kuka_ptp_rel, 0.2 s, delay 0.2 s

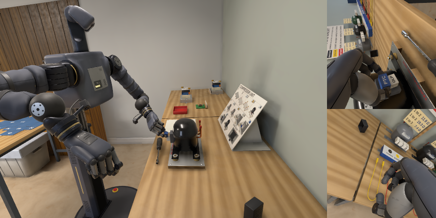R joints 84 102 -92 116 76 -47 20, 430 -480 233, 0 0 -100, 100 0 0, 10, tips 17 29 106, 17 65 108, 6 43 75, -10 40 66, -22 39 60. L joints 22 30 -63 122 -3 -54 -21, 454 7 108, 76 11 -64, -14 99 0, 14, tips 15 -27 124, 15 -66 125, 7 -45 63, -10 -42 56, -22 -42 51. Torso joints 766. Base. Camera 712 -806 538, -28 90 -32, 96 27 -8

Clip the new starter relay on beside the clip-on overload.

R: PTP_REL {A1 -0.01, A2 -0.09, A3 -0.01, A4 -0.08, A5 -0.01, A6 -0.01, A7 0.01}
R: GRIP(10.3)
L: PTP_REL {A1 0.03, A2 0.00, A3 0.02, A4 -0.21, A5 0.06, A6 0.18, A7 -0.01}
L: GRIP(0.0)
L: SET_thumb({thumb_x -2.1, thumb_y 0.1, thumb_z 0.0})
